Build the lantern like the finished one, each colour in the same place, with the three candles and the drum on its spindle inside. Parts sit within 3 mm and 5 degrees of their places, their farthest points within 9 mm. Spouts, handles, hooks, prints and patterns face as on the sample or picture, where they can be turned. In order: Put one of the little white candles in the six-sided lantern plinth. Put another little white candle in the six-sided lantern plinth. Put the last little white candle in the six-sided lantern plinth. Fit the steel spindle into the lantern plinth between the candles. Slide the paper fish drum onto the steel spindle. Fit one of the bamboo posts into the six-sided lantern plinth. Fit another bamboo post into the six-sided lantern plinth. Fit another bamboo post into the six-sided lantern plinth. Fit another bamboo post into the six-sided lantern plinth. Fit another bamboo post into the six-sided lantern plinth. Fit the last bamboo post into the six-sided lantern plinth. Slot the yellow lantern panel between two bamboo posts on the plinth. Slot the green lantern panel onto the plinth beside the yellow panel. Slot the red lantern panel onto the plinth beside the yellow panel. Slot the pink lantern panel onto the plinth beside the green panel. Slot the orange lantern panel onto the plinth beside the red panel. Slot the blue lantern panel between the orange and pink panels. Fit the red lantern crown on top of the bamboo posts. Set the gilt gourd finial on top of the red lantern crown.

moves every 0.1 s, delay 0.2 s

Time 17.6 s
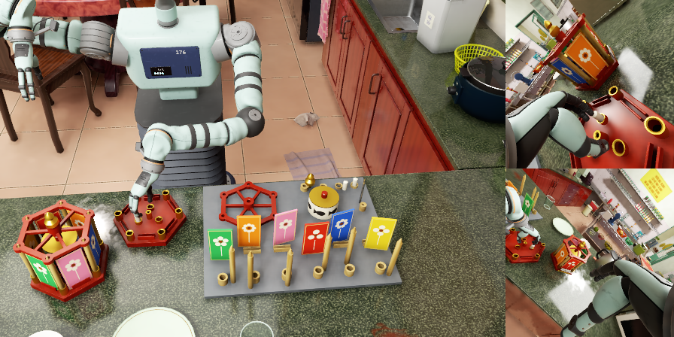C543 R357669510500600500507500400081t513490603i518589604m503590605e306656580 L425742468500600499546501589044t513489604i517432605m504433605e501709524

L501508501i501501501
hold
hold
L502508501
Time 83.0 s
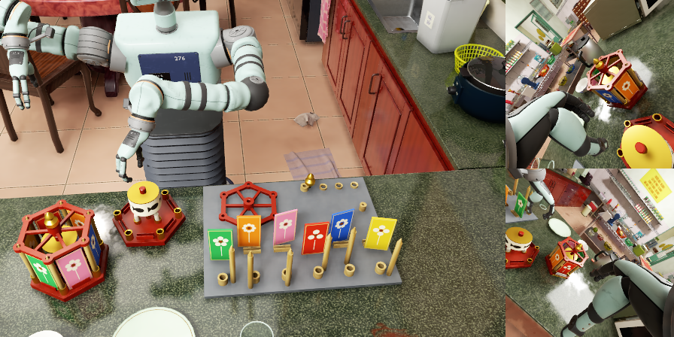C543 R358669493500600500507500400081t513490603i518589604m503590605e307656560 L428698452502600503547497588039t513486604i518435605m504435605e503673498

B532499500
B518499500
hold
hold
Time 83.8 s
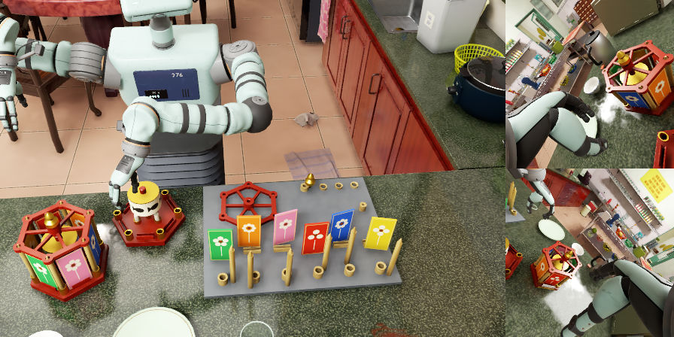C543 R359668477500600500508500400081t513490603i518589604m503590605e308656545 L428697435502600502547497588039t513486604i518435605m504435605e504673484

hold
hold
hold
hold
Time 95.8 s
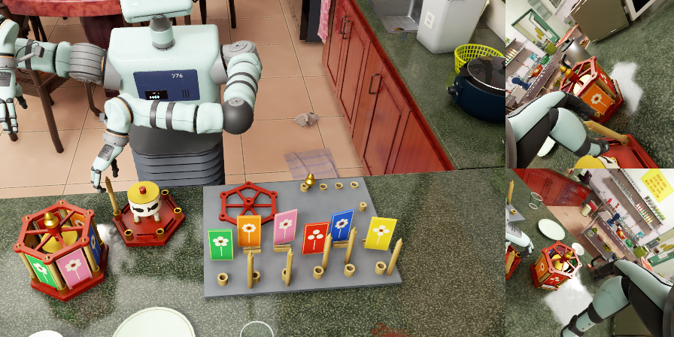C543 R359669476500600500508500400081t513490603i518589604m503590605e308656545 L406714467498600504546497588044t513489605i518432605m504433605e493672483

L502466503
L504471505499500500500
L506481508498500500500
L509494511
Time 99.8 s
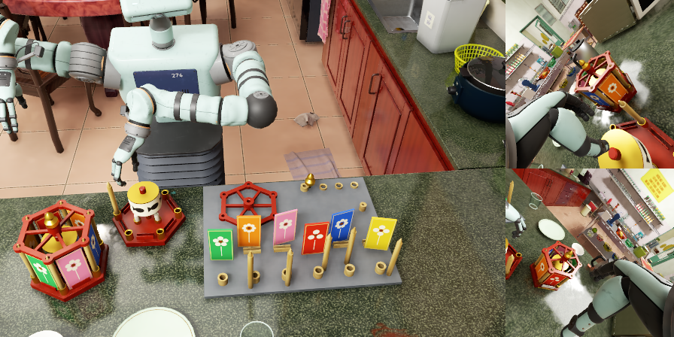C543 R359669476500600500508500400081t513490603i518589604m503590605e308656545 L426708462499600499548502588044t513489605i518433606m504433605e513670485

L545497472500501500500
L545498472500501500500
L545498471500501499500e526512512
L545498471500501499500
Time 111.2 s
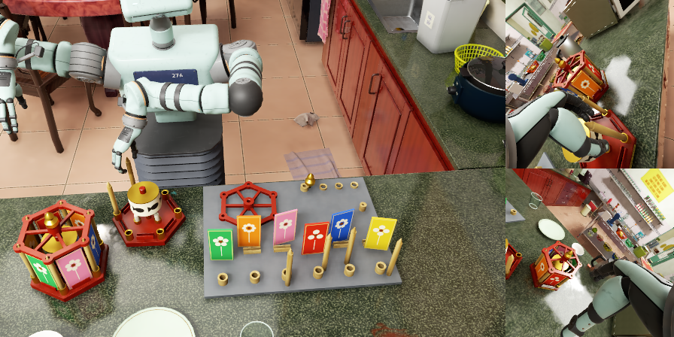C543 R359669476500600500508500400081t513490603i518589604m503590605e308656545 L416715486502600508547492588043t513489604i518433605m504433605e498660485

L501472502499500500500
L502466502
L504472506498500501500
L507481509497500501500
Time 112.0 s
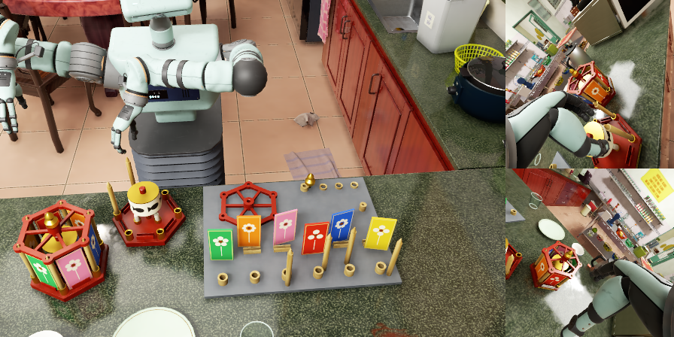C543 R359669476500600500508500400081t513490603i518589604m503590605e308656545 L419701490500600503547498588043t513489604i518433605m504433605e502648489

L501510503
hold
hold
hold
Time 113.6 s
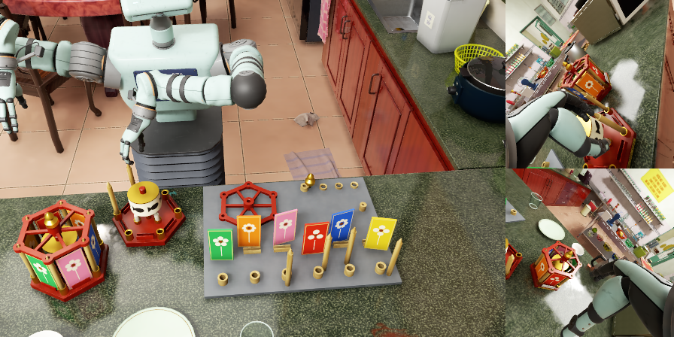C543 R359669476500600500508500400081t513490603i518589604m503590605e308656545 L420713491499600498547502588044t513489604i518432605m504433605e501656486

hold
L502504502
L503504503
hold
Li501502501
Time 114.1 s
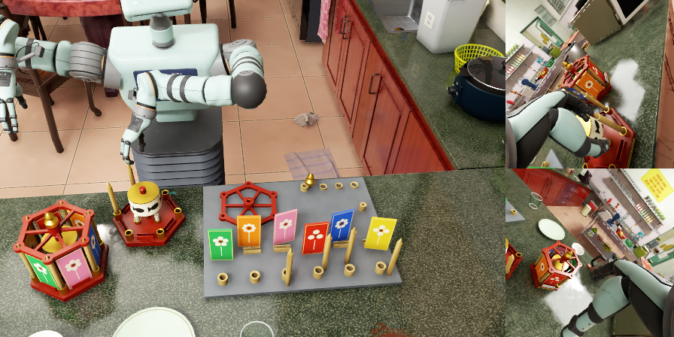C543 R359669476500600500508500400081t513490603i518589604m503590605e308656545 L420713492499600498547502588044t513489604i517431605m504433605e501656486

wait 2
L501500501500500499500
L501496501500500500500
L502490500
L505485499500500500500i500500499
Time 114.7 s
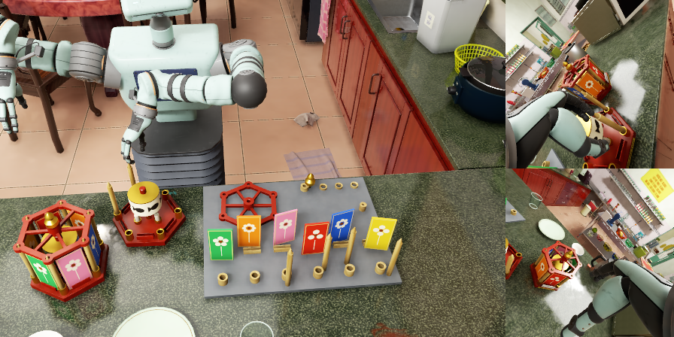C543 R359669476500600500508500400081t513490603i518589604m503590605e308656545 L421713492499600498547503588043t513489604i518433606m504433605e501655487

L516485492
L528487482
L536490475i500499500
L541493471500501500500
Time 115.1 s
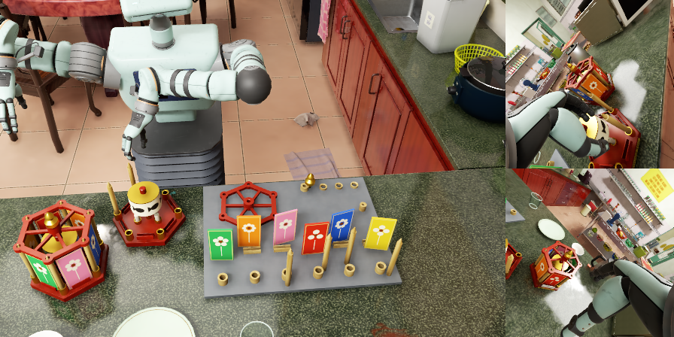C543 R359669476500600500508500400081t513490603i518589604m503590605e308656545 L427707487498600498547503588043t513489604i518433605m504433605e511653488

L543495469
L543496469500501499500
L542497470
L542498471
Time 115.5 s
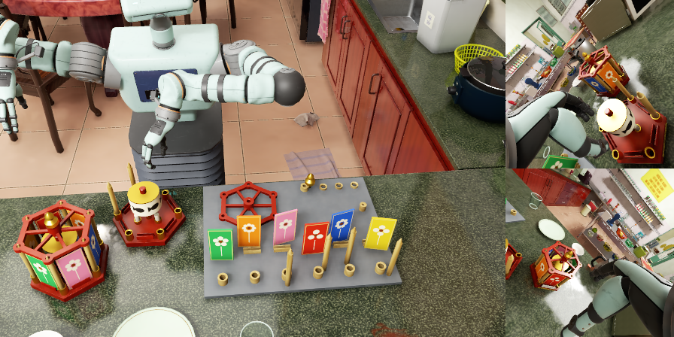C543 R359669476500600500508500400081t513490603i518589604m503590605e308656545 L445705473498600498548502588044t513489604i518432605m504433605e532659495

L543499470500501500500
L543499470
L543499470500501499500
L542499470
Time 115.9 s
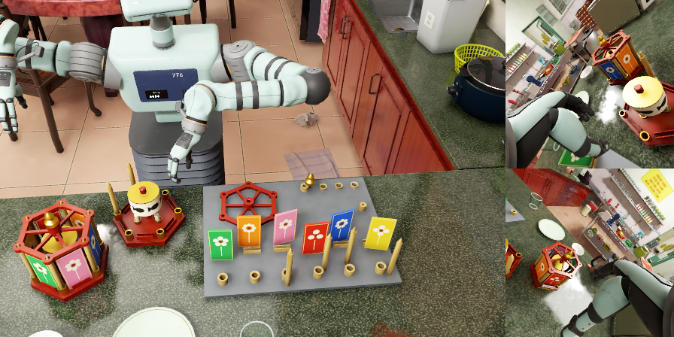C543 R359669476500600500508500400081t513490603i518589604m503590605e308656545 L462705461498600499549502587044t513489604i518432605m504433605e547664504

L542500470499501499500
L542500470
L542500470500501500500
L542499470
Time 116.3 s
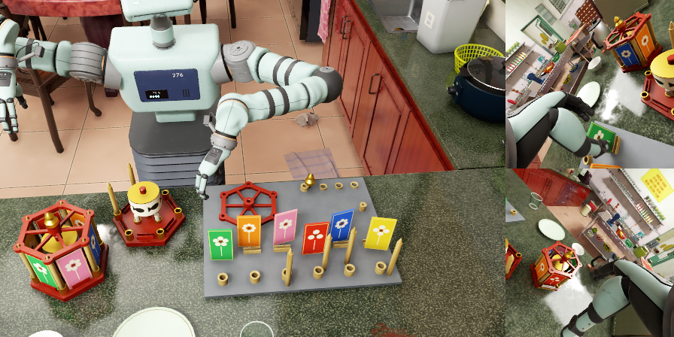C543 R359669476500600500508500400081t513490603i518589604m503590605e308656545 L483705445499600499551501586044t513489604i518432605m504433605e554668511

L542500470500501499500
L542501470
L541502470499501499500
L541502470499501499500
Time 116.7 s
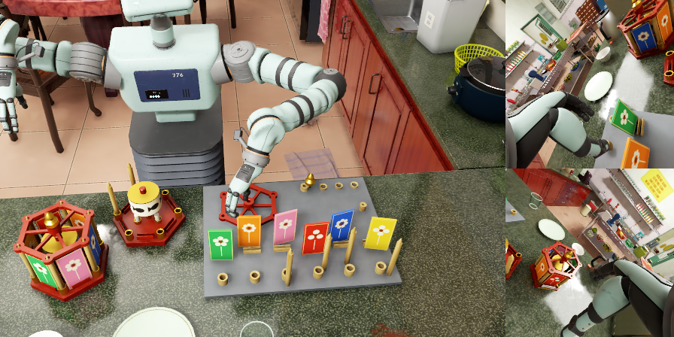C543 R359669476500600500508500400081t513490603i518589604m503590605e308656545 L502706431499600500552500585044t513489604i518432605m504433605e555671511

L541505470
L539507472
L531509478500501499500
L521511485
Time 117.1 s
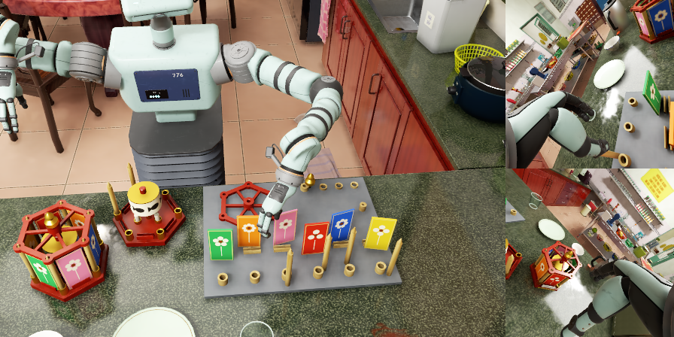C543 R359669476500600500508500400081t513490603i518589604m503590605e308656545 L520708417499600500553501585044t513489604i518432605m504433605e551675506

L510507493499500499500
L502501499
hold
hold
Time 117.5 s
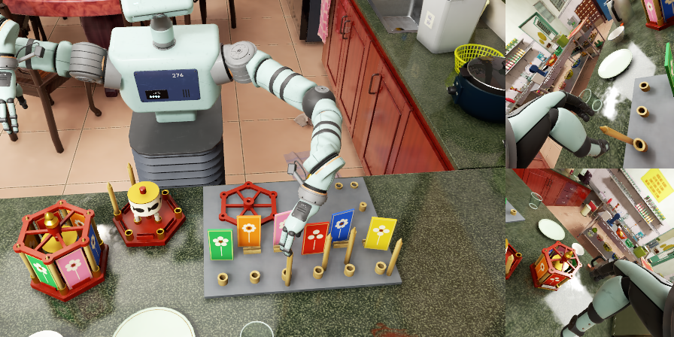C543 R359669476500600500508500400081t513490603i518589604m503590605e308656546 L526712412499600500554500584044t513489604i518432605m504433605e547677503

hold
hold
L499499501
hold
L499498501
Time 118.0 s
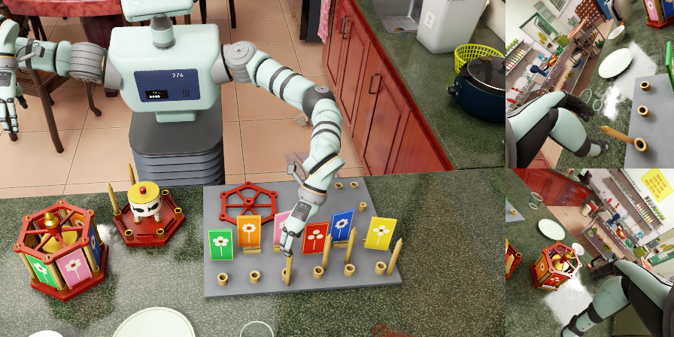C543 R359669476500600500508500400081t513490603i518589604m503590605e308656545 L526712412500600500553500584044t513489604i518432605m504433605e547677503

hold
hold
L499510501t500497500i500503500m500503500
L499521501t500495500i500505500m500505500
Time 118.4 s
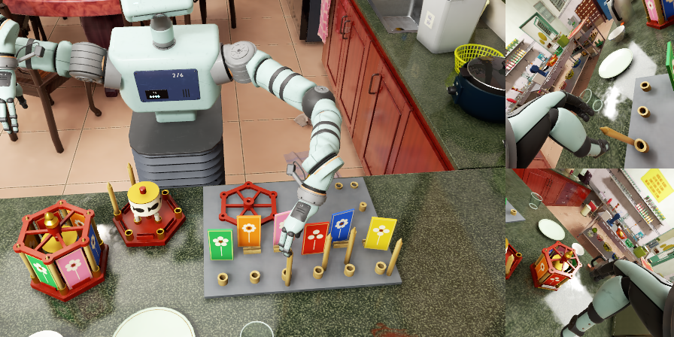C543 R359669476500600500508500400081t513490603i518589604m503590605e308656545 L525712412500600499553501585043t513489604i518432605m504433605e547677503

L500522501i500505500m500505500
L500518501t500496500i500505500m500505500
L500510502t500496500i500505500m500504500
hold
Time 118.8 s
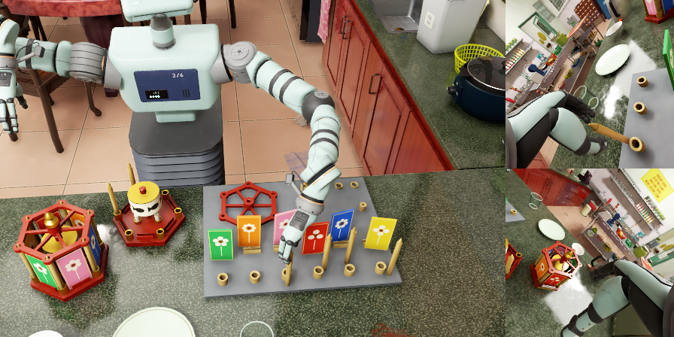C543 R359669476500600500508500400081t513490603i518589604m503590605e308656545 L525721412500600500553500584034t513484604i518438605m504438605e547682503

Lt499500500i500501500m500501500
Lt500495499i500503499m500502499
Lt500494500i500503500m500503500
Lt500495500i501506499m499506498
Lt500493500i501506499m500506498
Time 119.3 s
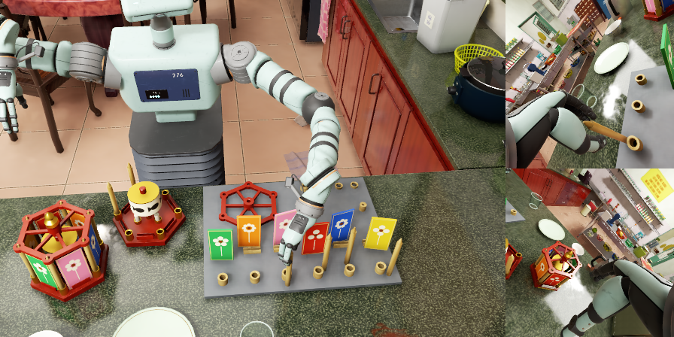C543 R359669476500600500508500400081t513490603i518589604m503590605e308656545 L525722412500600500553500584026t513480604i518442605m504442605e548682503

L500498501t501493499i500506498m500506498
Lt501492499i500506498m500506498
Lt501492499i499506498m500505498
Lt501493499i499506498m500505497
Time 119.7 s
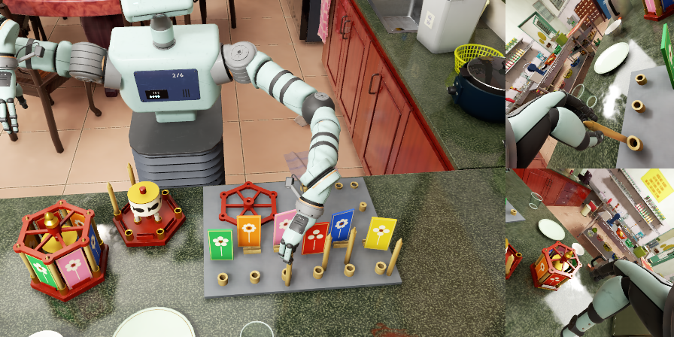C543 R359669476500600500508500400081t513490603i518589604m503590605e308656545 L525722412500600500553500584011t513472604i519449603m504449603e548682503

Lt500491498m500505497
Lt500490497i500506498m501505497
Li500505498
hold
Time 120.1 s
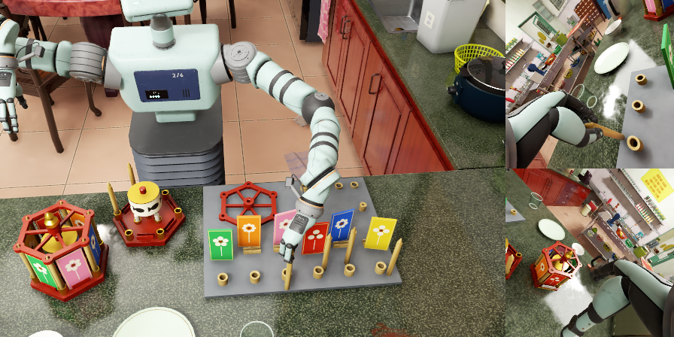C543 R359669476500600500508500400081t513490603i518589604m503590605e308656545 L525722412500600500553500584006t514470604i518452603m503451601e547682503

hold
L500488501
L499475502
L497463503
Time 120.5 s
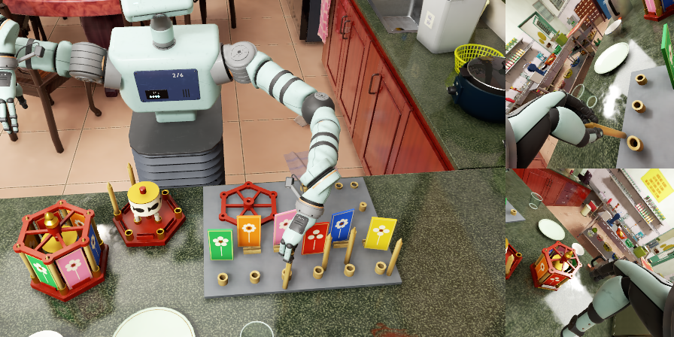C543 R359669476500600500508500400081t513490603i518589604m503590605e308656545 L525722412500600500554500584007t514471604i519452603m504451601e547682503

L493454503
L484452506501500500500
L475456509
L467463512501499500500
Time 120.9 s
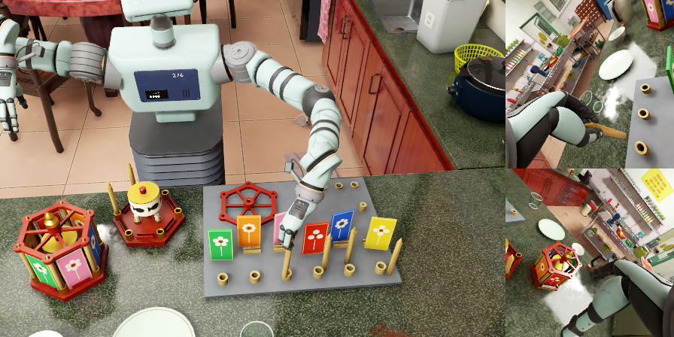C543 R359669476500600500508500400081t513490603i518589604m503590605e308656546 L523705413500600500553500585007t514471604i519452603m504451601e547673502

L461469514
L457476515501499500500e493483497
L455482516
L453487516502499500500
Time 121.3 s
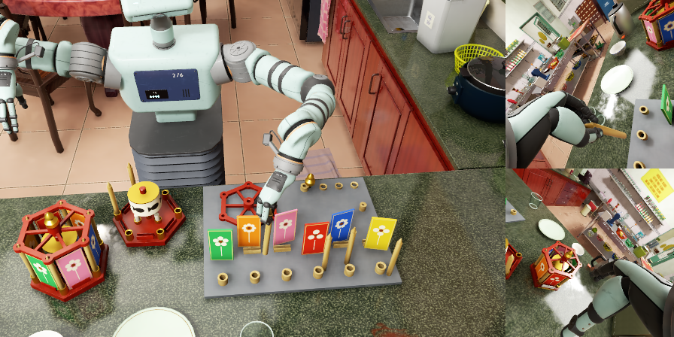C543 R359669476500600500508500400081t513490603i518589604m503590605e308656545 L504689419501600501552499585007t514471604i519452603m504451601e545665502

L452491516502499499500
L452494517
L452496517501499500500
L452498517502499500500
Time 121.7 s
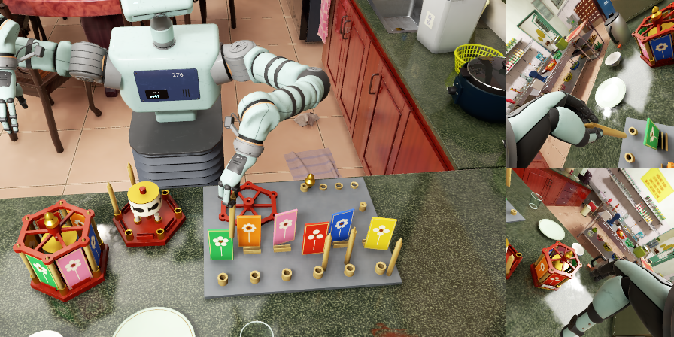C543 R359669476500600500508500400081t513490603i518589604m503590605e308656545 L486685425502600503551496586007t514471604i519452603m504451601e540660499

L452499517502499500500
L452501517502499500500
L452502517
L452504517501499500500
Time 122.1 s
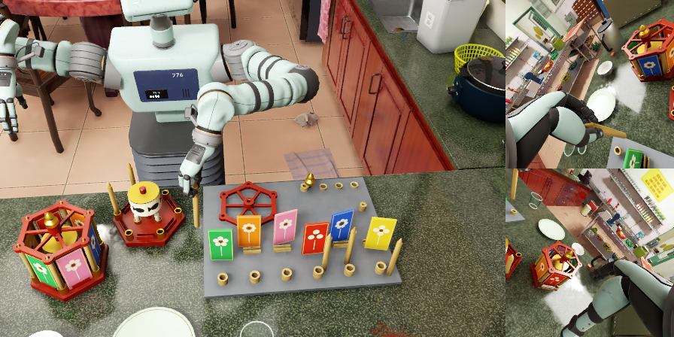C543 R359669476500600500508500400081t513490603i518589604m503590605e308656545 L464685432503600506549494587007t514471604i519452603m504451601e530656494

L453505517501499500500
L453508517501499500500
L454512517502499500500
L457517515
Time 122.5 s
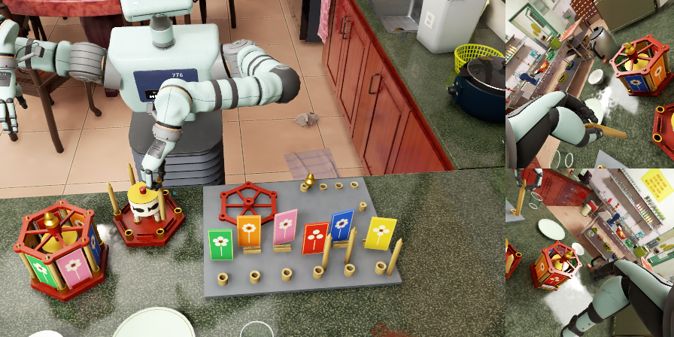C543 R359669476500600500507500400081t513490603i518589604m503590605e308656545 L442688440503600508548491587007t514471604i519452603m504451601e516654490

L460523514501499500500
L466530513
L474535511e478514494
L485533507
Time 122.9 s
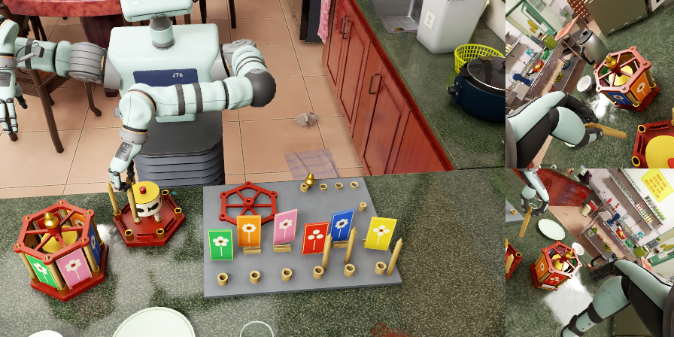C543 R359669476500600500508500400081t513490603i518589604m503590605e308656545 L421700447504599510546489588007t514471604i519452603m504451601e502656486

L494527504
L499515502
hold
hold
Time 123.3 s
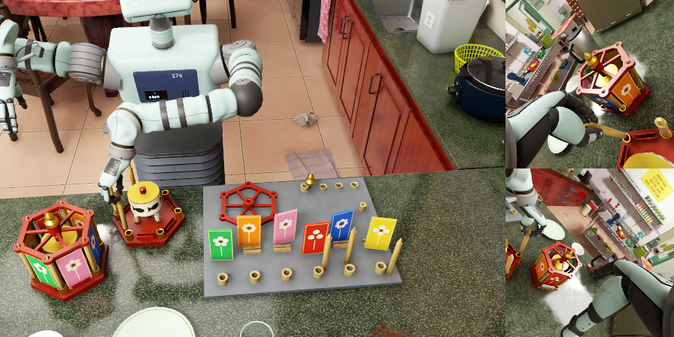C543 R359669476500600500508500400081t513490603i518589604m503590605e308656545 L417712448504599510546489588006t514471604i519452603m504451601e498662485

hold
hold
hold
L502499501
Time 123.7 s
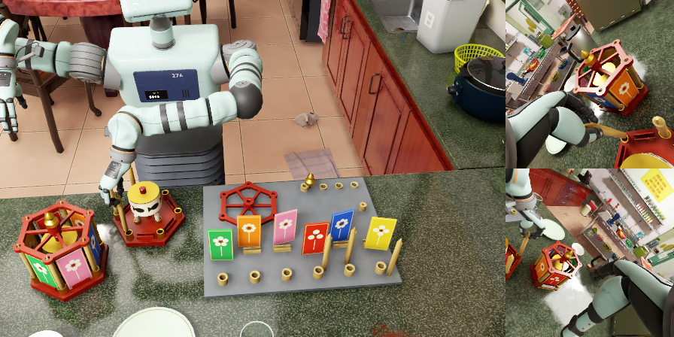C543 R359669476500600500508500400081t513490603i518589604m503590605e308656545 L417712448504599510546489588006t514471604i519452603m504451601e498662485

L503499501
hold
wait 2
L501500502500500498500
L501503502500500497500
